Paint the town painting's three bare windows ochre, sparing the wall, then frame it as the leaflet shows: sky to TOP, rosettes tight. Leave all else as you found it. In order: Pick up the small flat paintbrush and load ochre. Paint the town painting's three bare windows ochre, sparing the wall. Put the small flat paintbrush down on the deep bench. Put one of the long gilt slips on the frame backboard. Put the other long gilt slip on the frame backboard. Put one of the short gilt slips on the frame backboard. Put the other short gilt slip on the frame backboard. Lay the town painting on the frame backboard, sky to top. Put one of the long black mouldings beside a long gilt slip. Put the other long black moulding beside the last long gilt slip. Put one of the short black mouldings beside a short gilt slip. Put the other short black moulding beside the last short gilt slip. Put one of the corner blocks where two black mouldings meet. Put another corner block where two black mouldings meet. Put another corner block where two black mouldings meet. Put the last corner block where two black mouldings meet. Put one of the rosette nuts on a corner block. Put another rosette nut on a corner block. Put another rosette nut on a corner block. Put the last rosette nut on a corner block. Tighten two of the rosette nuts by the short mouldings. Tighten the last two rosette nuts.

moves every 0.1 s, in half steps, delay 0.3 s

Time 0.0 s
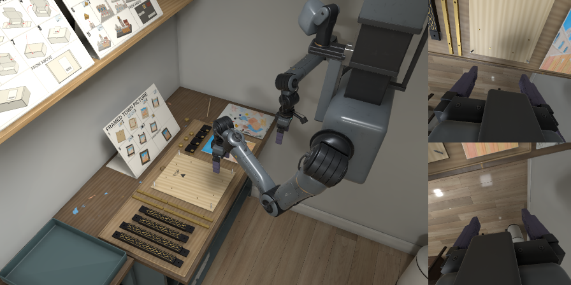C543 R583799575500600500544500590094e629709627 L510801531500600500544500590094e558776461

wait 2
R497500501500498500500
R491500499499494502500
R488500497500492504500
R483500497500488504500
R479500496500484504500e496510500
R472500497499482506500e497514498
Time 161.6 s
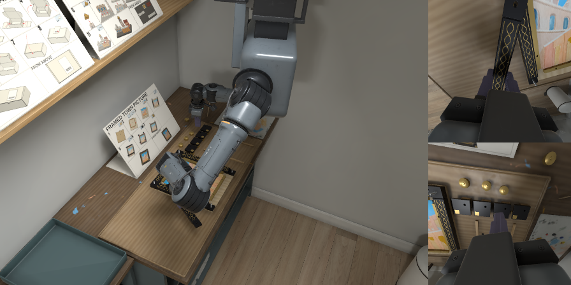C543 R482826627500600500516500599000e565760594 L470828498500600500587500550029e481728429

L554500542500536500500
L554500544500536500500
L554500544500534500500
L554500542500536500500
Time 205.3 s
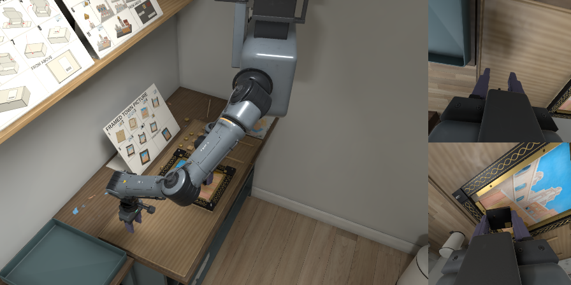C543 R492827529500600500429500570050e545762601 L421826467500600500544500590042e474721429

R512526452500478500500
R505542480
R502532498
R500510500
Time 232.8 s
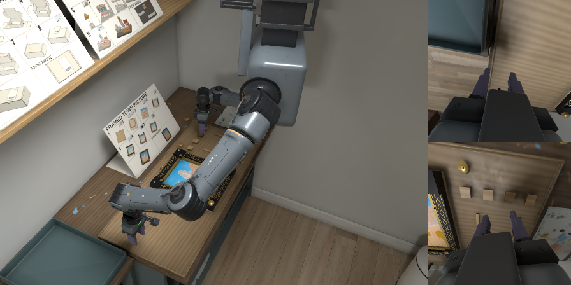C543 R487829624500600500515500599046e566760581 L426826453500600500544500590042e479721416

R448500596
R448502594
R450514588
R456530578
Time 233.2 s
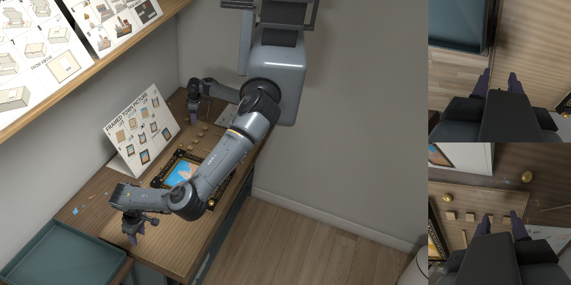C543 R474829648500600500515500599046e545761597 L426826453500600500544500590042e479721416

R476548545
R493556514
R502540498
hold
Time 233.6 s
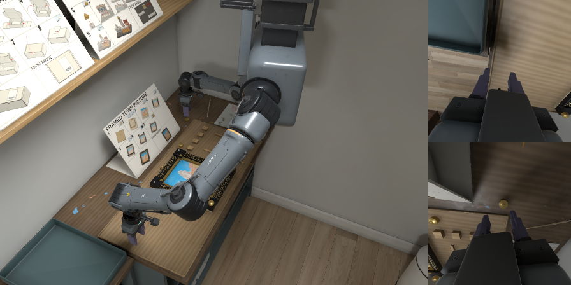C543 R465833663500600500516500599046e535758610 L426826453500600500544500590042e479721416

hold
hold
hold
hold
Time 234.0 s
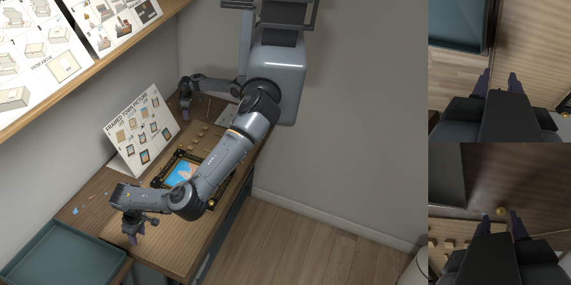C543 R465840664500600500516500599046e533756615 L426826453500600500544500590042e479721416

R496518504
R494536510
R496536508
R500530504
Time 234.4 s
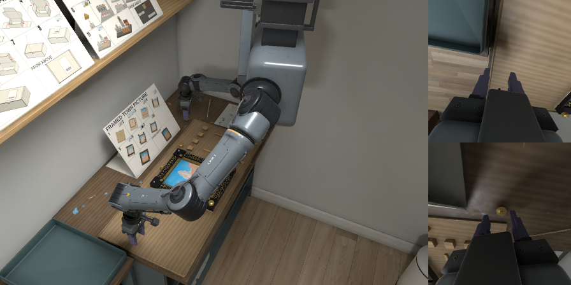C543 R465840664500600500516500599046e533756615 L426826453500600500544500590042e479721416

R502518500
hold
hold
R500500500500500500460
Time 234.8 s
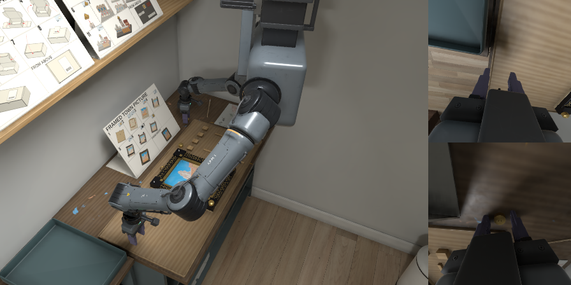C543 R464848665500600500516500599046e530754619 L426826453500600500544500590042e479721416

R500500500500500500460
R500500500500500500460
hold
R500500500500500500460
R500500500500500500473
hold
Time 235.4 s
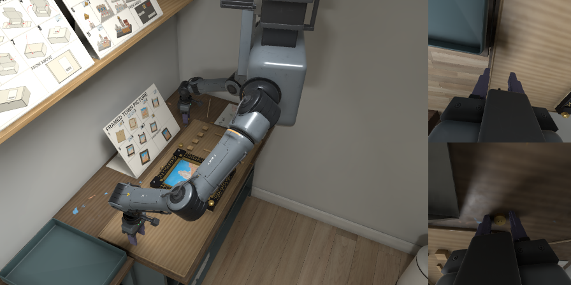C543 R464848665500600500516500599035e529753619 L426826453500600500544500590042e479721416

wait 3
R500472500
R498440498
R500418490
R501412478
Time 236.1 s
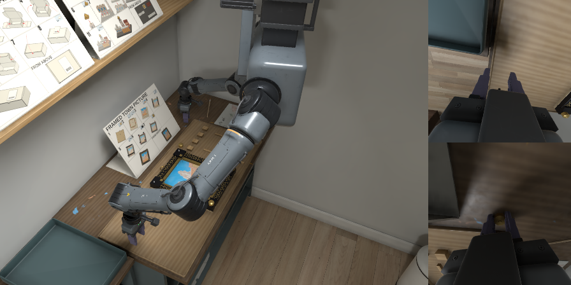C543 R464847665500600500516500599025e529753619 L426826453500600500544500590042e479721416

R502438446
R502472414498498498500
R495494396498490498500
R483500395500482500500
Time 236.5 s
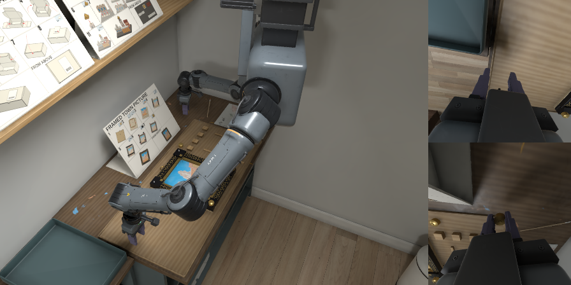C543 R464829659499600501516499599025e535758608 L426826453500600500544500590042e479721416

R474500399500476500500
R471500399498472500500
R469500398498470500500
R466500400500472500500
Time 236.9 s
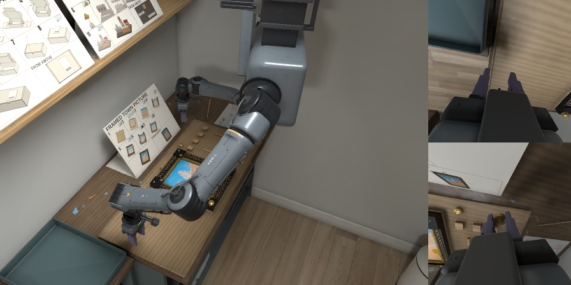C543 R461828636500600501503499600025e540761598 L426826453500600500544500590042e479721416

R468500400500472500500
R468498400498472500500
R468498400498472500500
R468500400500472500500
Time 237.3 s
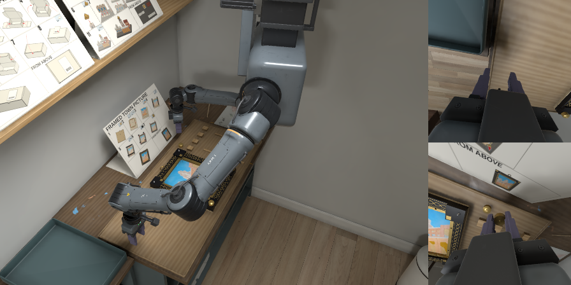C543 R455828616500600501484499599025e540761595 L426826453500600500544500590042e479721416

R468500400500472500500
R468500400498472502500
R468500400498470502500
R468500400500470500500
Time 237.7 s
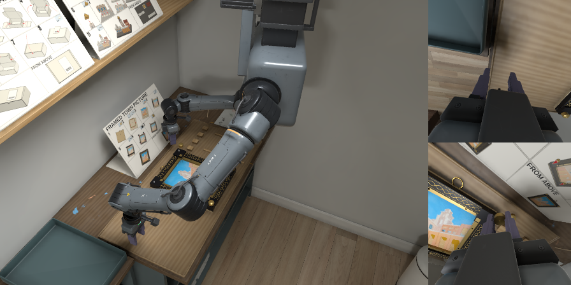C543 R449828594501600501463499593025e537761593 L426826453500600500544500590042e479721416

R468500400500472500500
R468498400498472500500
R468498400498472500500
R468500400500472500500
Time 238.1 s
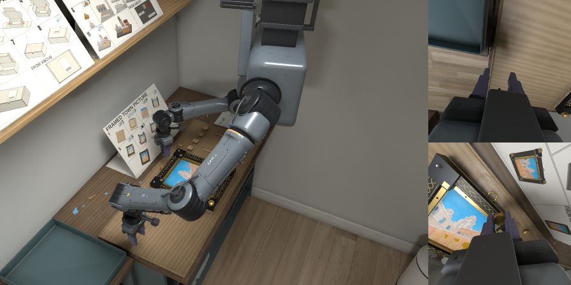C543 R442828572500600501443499582025e528759590 L426826453500600500544500590042e479721416

R468500400500472500500
R470504405500472500500
R481524437500482500500
R491540472498492500500
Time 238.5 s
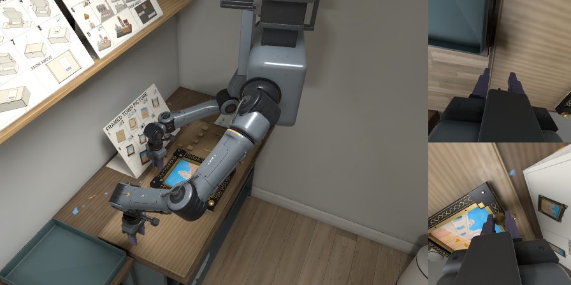C543 R434828546500600500424500565025e513753581 L426826453500600500544500590042e479721416

R498530494
R500508500500500502500
R500500500
hold
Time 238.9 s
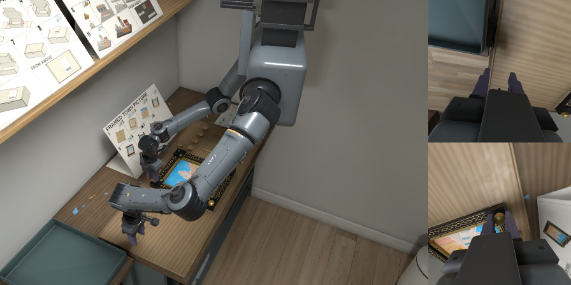C543 R432834537501600500419501558025e505748577 L426826453500600500544500590042e479721416

hold
R500502500
R500506500
R500508500
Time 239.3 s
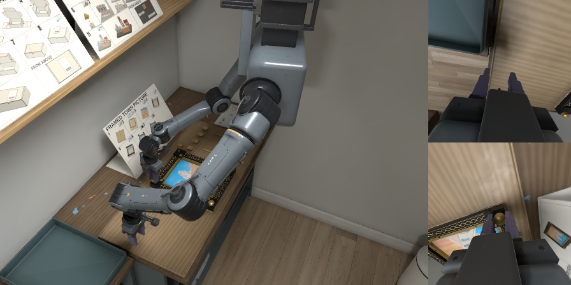C543 R431834537500600500419500558025e505748577 L426826453500600500544500590042e479721416

R500506500
R500506500
R500506500
R500508500
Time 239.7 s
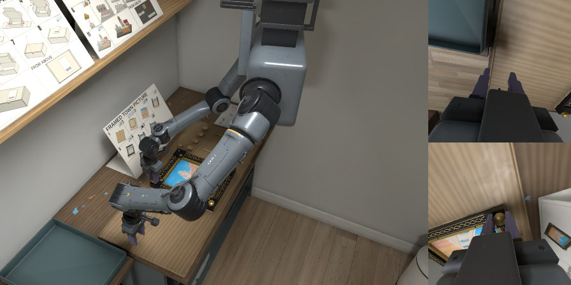C543 R431836537500600500419500558025e504748577 L426826453500600500544500590042e479721416

R500506502
hold
R500502502
hold
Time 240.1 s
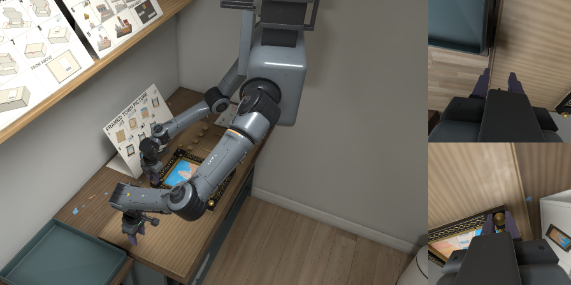C543 R432837537500600500419500558025e504747576 L426826453500600500544500590042e479721416

hold
R500502502500500500513
hold
hold
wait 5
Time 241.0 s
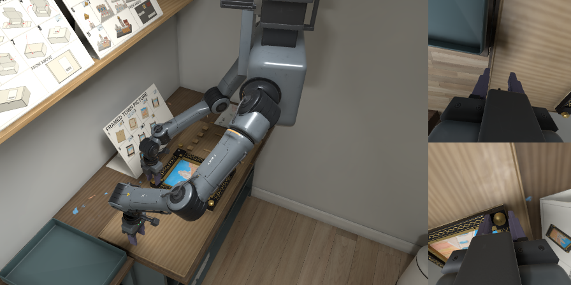C543 R432837538500600500419500558038e504747576 L426826453500600500544500590042e479721416

R500484500
R500470500
R500466500
R500470498
R500482498
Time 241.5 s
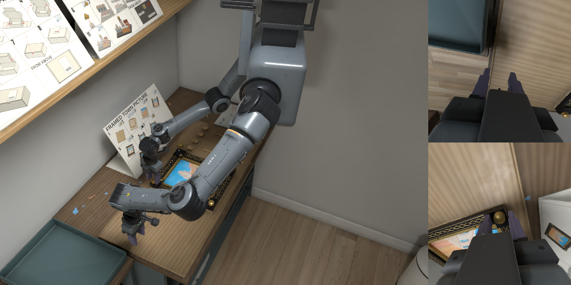C543 R431835538500600500419500558038e504748577 L426826453500600500544500590042e479721416

hold
hold
R500500500
hold
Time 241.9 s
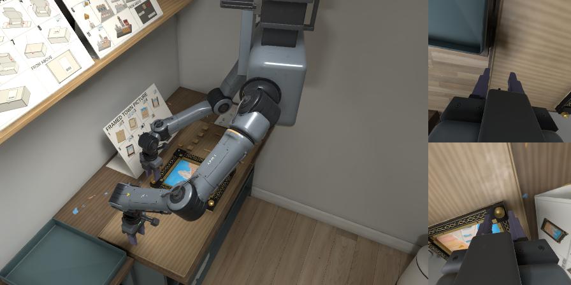C543 R432829537500600500419500558038e507749577 L426826453500600500544500590042e479721416

B499501496
B497504483
B494509465
B491514450
B489517442
B489517439
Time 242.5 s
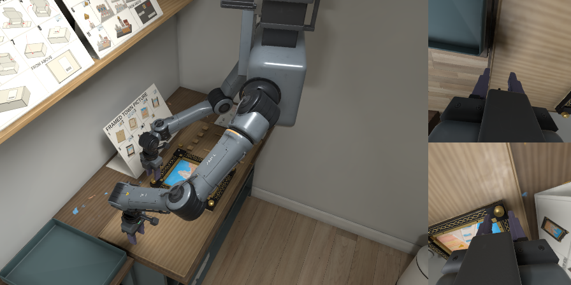C543 R432829539500600500420500560038e508749577 L425826454500600500546500589042e477721417

B490516442
B491514451
B493509466
B497504483
